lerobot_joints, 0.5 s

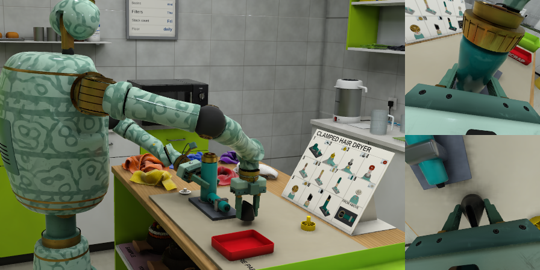R joints 81 40 -109 69 -110 74 -71, 525 -317 47, -1 -1 -100, 99 -16 -1, 51. L joints 61 15 -96 72 11 3 51, 521 -107 95, 38 -86 -35, -91 -41 1, 60. Torso joints 424. Base. Camera -486 -1582 647, 54 82 -21, 84 -54 3
{"right_j1.pos": 81.4, "right_j2.pos": 39.6, "right_j3.pos": -108.7, "right_j4.pos": 68.8, "right_j5.pos": -110.0, "right_j6.pos": 74.0, "right_j7.pos": -70.9, "right_grip.pos": 46, "left_j1.pos": 61.2, "left_j2.pos": 15.3, "left_j3.pos": -95.6, "left_j4.pos": 72.4, "left_j5.pos": 11.0, "left_j6.pos": 2.6, "left_j7.pos": 50.7, "left_grip.pos": 54, "t1.pos": 423.7, "forward.pos": 0.0, "left.pos": 0.0, "turn_left.pos": 0.0}

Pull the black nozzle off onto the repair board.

{"right_j1.pos": 78.9, "right_j2.pos": 38.2, "right_j3.pos": -108.3, "right_j4.pos": 66.0, "right_j5.pos": -109.8, "right_j6.pos": 71.5, "right_j7.pos": -70.9, "right_grip.pos": 35, "left_j1.pos": 61.3, "left_j2.pos": 15.3, "left_j3.pos": -95.6, "left_j4.pos": 72.5, "left_j5.pos": 11.0, "left_j6.pos": 2.5, "left_j7.pos": 50.7, "left_grip.pos": 41, "t1.pos": 423.8, "forward.pos": -0.1, "left.pos": -0.1, "turn_left.pos": 0.0}
